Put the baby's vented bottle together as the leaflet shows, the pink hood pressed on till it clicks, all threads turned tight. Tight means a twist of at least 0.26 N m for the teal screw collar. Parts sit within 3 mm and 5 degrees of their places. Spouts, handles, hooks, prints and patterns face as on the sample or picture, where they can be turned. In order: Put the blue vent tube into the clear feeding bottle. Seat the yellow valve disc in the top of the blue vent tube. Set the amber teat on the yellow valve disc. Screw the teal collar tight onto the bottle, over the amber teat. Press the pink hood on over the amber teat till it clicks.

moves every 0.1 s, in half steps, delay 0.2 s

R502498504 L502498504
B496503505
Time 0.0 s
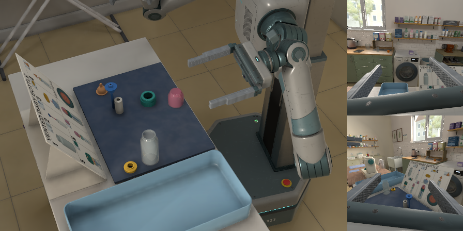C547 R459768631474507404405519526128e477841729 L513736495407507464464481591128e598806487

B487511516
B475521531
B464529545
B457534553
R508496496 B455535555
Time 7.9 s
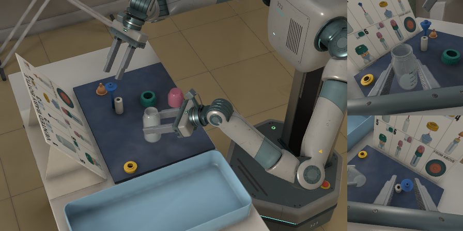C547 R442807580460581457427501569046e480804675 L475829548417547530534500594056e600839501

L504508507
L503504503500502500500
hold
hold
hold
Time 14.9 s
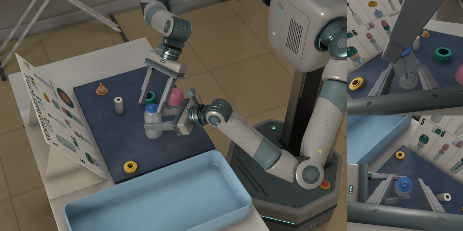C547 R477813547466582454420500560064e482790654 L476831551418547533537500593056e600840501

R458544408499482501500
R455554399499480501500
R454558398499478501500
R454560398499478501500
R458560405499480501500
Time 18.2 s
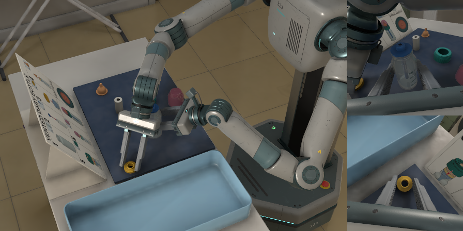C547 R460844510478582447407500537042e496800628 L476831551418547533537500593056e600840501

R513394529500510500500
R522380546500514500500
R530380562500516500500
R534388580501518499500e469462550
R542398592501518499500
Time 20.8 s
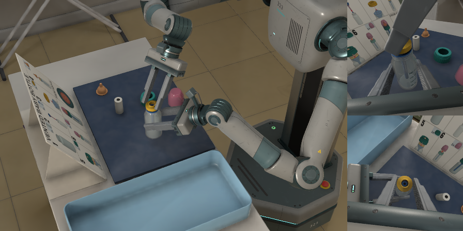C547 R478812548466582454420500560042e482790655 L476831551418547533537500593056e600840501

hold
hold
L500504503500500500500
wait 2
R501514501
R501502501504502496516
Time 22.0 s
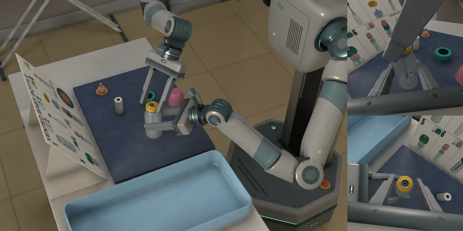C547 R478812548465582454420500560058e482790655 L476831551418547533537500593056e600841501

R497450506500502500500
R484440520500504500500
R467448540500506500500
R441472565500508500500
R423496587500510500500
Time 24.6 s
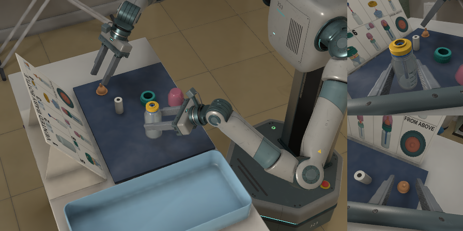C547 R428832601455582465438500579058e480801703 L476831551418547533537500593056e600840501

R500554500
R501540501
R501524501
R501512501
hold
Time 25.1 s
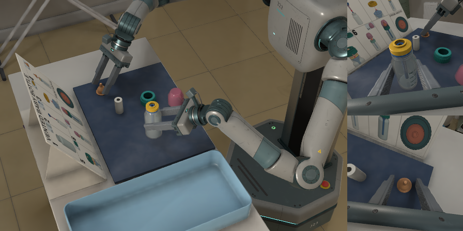C547 R428842601455582465438500579058e482807704 L476831551418547533537500593056e600840501

hold
R503500500500500500471
hold
hold
hold
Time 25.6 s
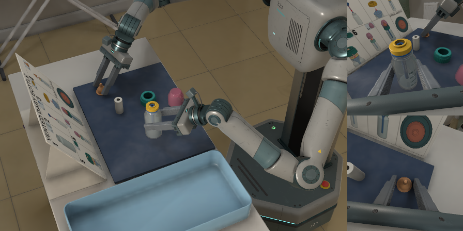C547 R428843601455582465438500579032e482807704 L476831551418547533537500593056e600840501

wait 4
R503494500
R507472496
R512444487500498500500
R530418468499494501500
R550406448500490500500
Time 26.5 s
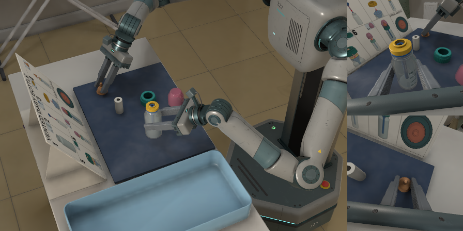C547 R429840600455582465438500578030e482806703 L476831551418547533537500593056e600840501

R569404430500488500500
R577408419500488500500
R583418413500488500500
R586424410500486500500
R590430409500486500500
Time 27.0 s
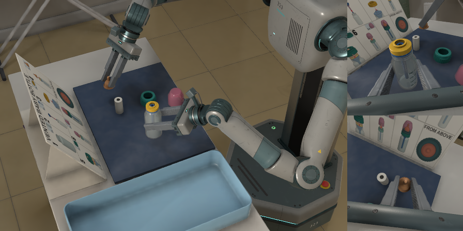C547 R439824589457582462433500574030e479799695 L476831551418547533537500593056e600841501

R591434407500486500500
R593438406499486499500
R593442406499486499500
R592448403500486500500
R594454404500486500500
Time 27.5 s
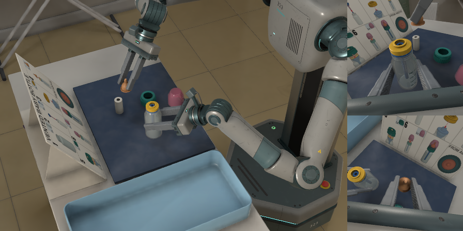C547 R457811570461582458426500568030e478792677 L476831551418547533537500593056e600841501

R591466407500488500500
R583480416500490500500
R561500439
R539516462
R519518483497496500500
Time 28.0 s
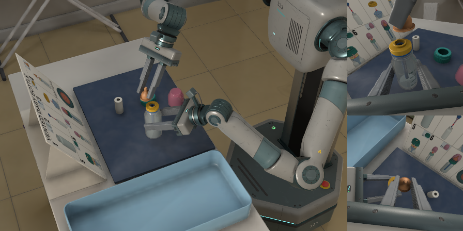C547 R475804551465582455421500561030e481785655 L476831551418546533537500593056e600841501

hold
R503504500
R501500501500500500500
hold
hold
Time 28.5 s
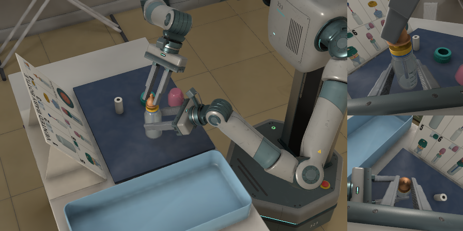C547 R478806548466582454420500560030e482787654 L476831551418547533537500593056e600841501

R502502504
R502506504
R502508504
R502508504500500500505
R502510504
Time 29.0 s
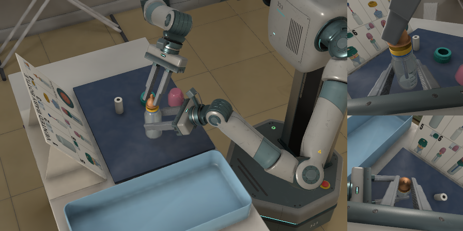C547 R478807548466582454420500560030e482787654 L476831551418546533537500593056e600841501

R500516503
R501528501
R501538501
R501534501
R501528501
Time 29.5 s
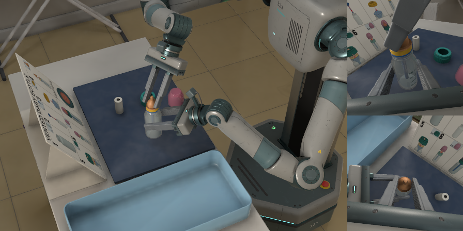C547 R478810549465581454420500560035e482789654 L476831551418547533537500593056e600840501

R500512500
R500494500
R500484500
R499474501504500498540
R500454508507494498540
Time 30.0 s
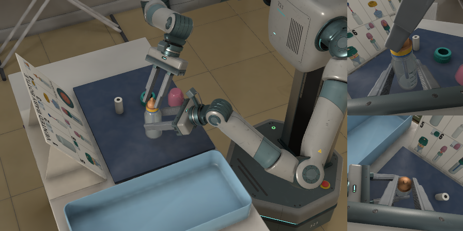C547 R478810549465582454420500560035e482789654 L476831551418547533537500593056e600841501

R501440523514486500540
R498436548521478501514
R495444572527472501500
R491464591531468499500e486430556
R490486598532466498500e485440565 Le500496497
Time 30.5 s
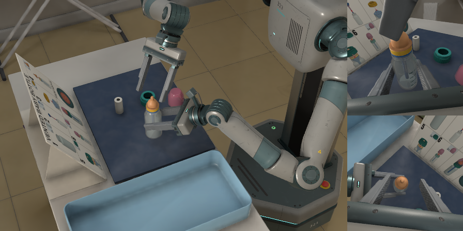C547 R477800554469586459415494552078e481780655 L476831551418546533537500593056e600841501

R490508598532466495500e486454570
R491526594531464494500e489464567
R492540586531464494500e491480555
R493552582530464492500e493498548
R495562572530462492500
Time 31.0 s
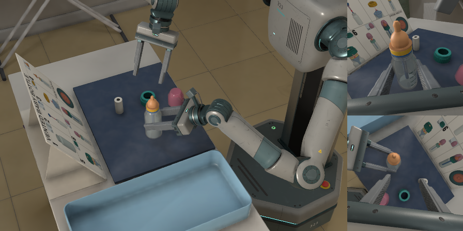C547 R475801572480594473405488527078e478770669 L476831551418546533537500593056e600840501

R496572565528462491500e495514531
R497580555527462489500e496510524
R497586547525462488500e498516514
R498592537525464488500
R499596530522464488500
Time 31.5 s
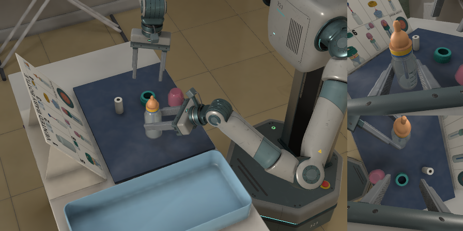C547 R474816585491599488400491499078e477772675 L476831551418547533537500593056e600840501

R502588518520470488500
R502574513514476491500
R502546507508484494500
R502524504
hold
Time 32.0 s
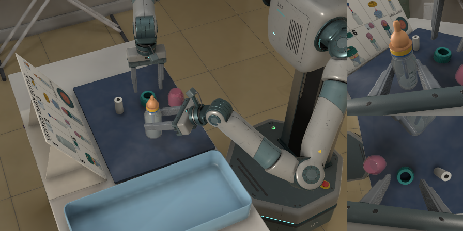C547 R474832589500600499402500479078e477779673 L476831551418547533537500593056e600840501

hold
hold
hold
R501514501
R500530500
R500548500
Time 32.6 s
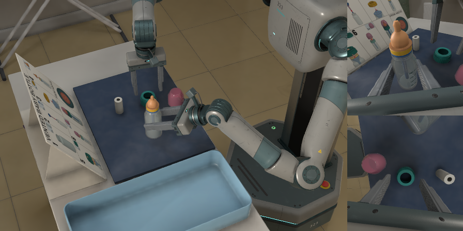C547 R474834589500600500403500477078e477780673 L476831551418547533537500593056e600840501

R500556500
R500550500
R500540500
R500524500
R501512501
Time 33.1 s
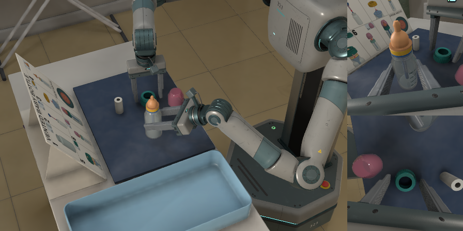C547 R473843588500600500403500477078e478785673 L476831551418547533537500593056e600840501

hold
hold
hold
R501498501500500500470
hold
hold
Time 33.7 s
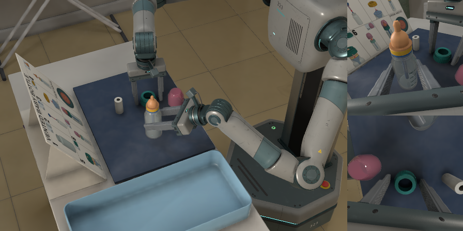C547 R473845588500600500403500477078e478786673 L476831551418547533537500593056e600840501

hold
R501484499500496500500
R501458493500490500500
R502430483500478500500
R505406472500466500500
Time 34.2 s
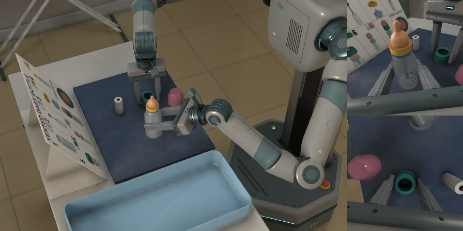C547 R473845588500600500403500477057e478786673 L476831551418547533537500593056e600840501

R509396462500458500500
R509396456500454500500e511418447
R510400454500452500500e516412446
R509404453500452500500
R509406453499452501500e521426443
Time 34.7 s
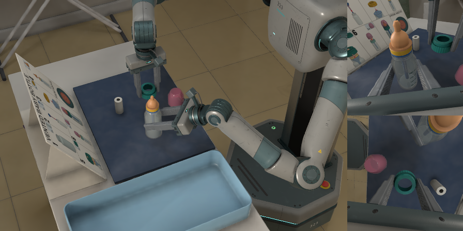C547 R474826582501600500412501453057e479772664 L476831551418546533537500593056e600840501

R510410452499452501500e526422444
R509412450499452501500
R510416449499450501500
R510418446500450500500e539430435
R511420442500450500500e545434430
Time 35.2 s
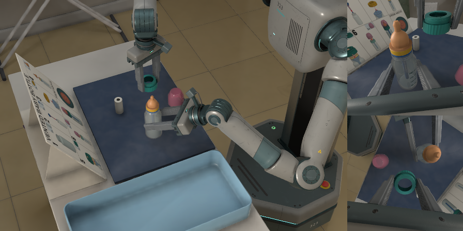C547 R476808572500600500432500427057e484757654 L476831551418546533537500593056e600840501

R511424436499452501500
R512432429499454501500
R511458430499456501500
R511496436499458501500
R509538450499460501500
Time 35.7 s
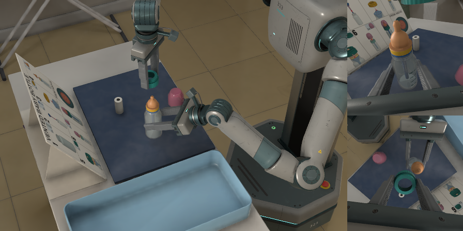C547 R478793559501600500460500408057e493746639 L476831551418546533537500593056e600840501

R506572470499462501500
R502584486500466500500
R501578496500476500500
R500556500500462500500
R501532501500428500500
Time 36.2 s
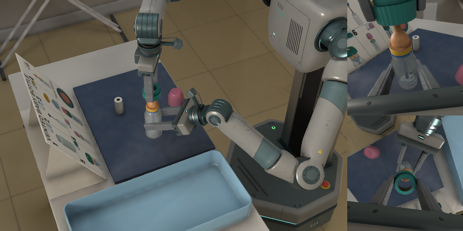C547 R479801551500600500484500401057e495751633 L476831551418546533537500593056e600840501

R503512503500392500500
R502502504500372500500
R502498504500386500500
R502498504500426500500
R500498503500464500500
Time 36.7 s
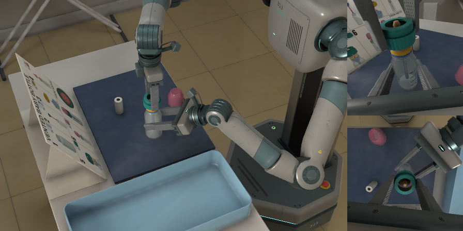C547 R479808550500600500535500406057e493756633 L476831551418546533537500593056e600840501

hold
hold
hold
R503502503
R504506504
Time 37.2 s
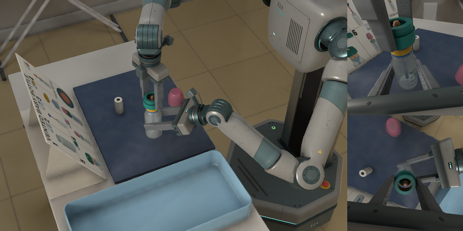C547 R479808550500600500563500423057e493757633 L476831551418546533537500593056e600840501

R504510504
R502514504
R502520504
R500526503
R500528503
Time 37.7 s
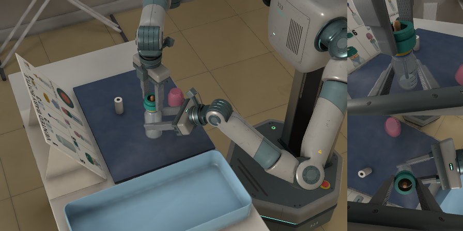C547 R479811550500600500563500423057e493758633 L476831551418546533537500593056e600840501

R500524503
R500520503
R502516504500506500500
R503510503500542500500
R503508503500586500500
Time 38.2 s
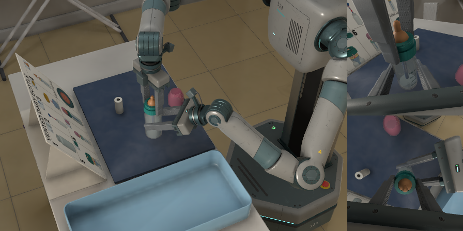C547 R479815550500600500563500422057e492761634 L476831551418546533537500593056e600840501

R501508501500622500500
R501508501499638499500
R500508503499644499500
R502508504500644500500
R502508504500644500500
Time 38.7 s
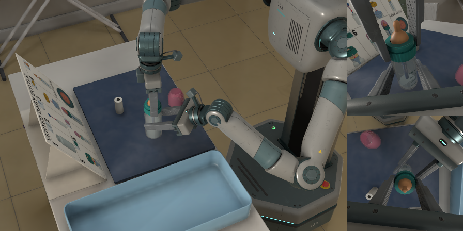C547 R479815550500600500504500400057e492760634 L476831551418546533537500593056e600840501

R502508504500644500500
R502506504500646500500
R502506504500646500500
R502506504501646499500
R502506504501646499500
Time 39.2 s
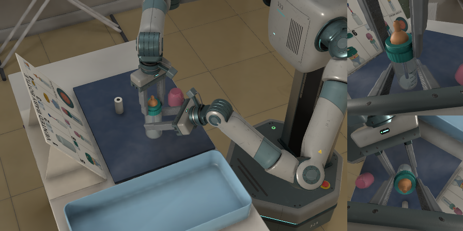C547 R479816550500600500413500450057e492759634 L476831551418546533537500593056e600840501

R502506504501646499500e506490497
R502506504500646500500
R503506506500646500500
R503506506501646499500
R503504506501644499500
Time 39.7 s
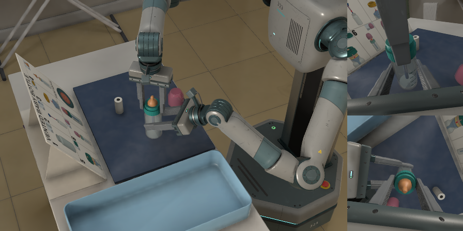C547 R479816550499600499411500546057e492756634 L476831551418546533537500593056e600840501

R503504506501644499500
R504504504501644499500
R504504504501646499500
R504504504501646499500
R504504504500646497500
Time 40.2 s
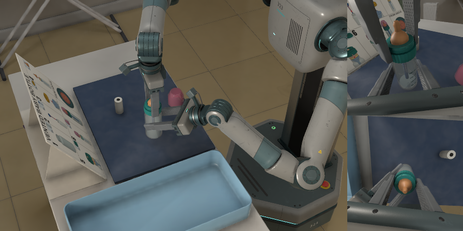C547 R479816550499600500490500599057e493754634 L476831551418546533537500593056e600840501

R504504504499646499500
R504504504499646499500
R504502504501644499500
R506502503500638497500
R504502501501600499500
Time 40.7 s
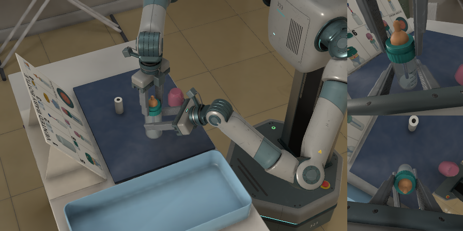C547 R479816550499600500578501563057e494751635 L476831551418546533537500593056e600840501

R503502503499558499500
hold
R503502503
hold
hold
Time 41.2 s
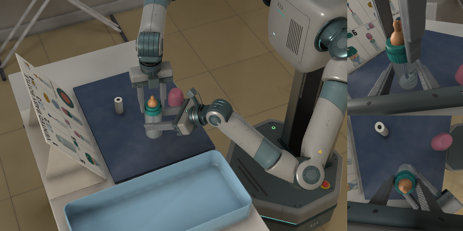C547 R479816551499600500597501524057e494750635 L476831551418546533537500593056e600840501

R504500501500502500513
R504500501500494500500
R504500501500456500500
R500498503500410500500
R500498503500376500500
R500498503501360499500
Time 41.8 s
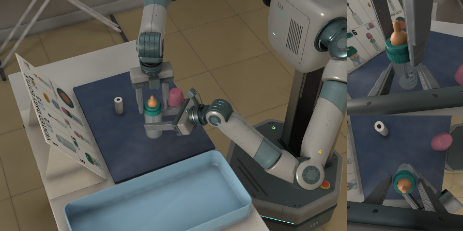C547 R479816550499600500594501534070e494750635 L476831551418546533537500593056e600840501

R500498503500354500500
R501496501500352500500
R503498503500352500500
R500498503500352500500
R500500503500352500500
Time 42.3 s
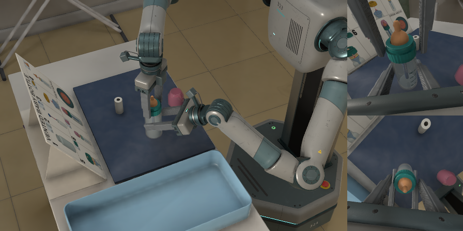C547 R479816550500600500536500593070e493753635 L476831551418547533537500593056e600840501

R500498503500352500500
R500498503500352500500
R503498503500352500500
R501500501500352500500
R500500503500352500500
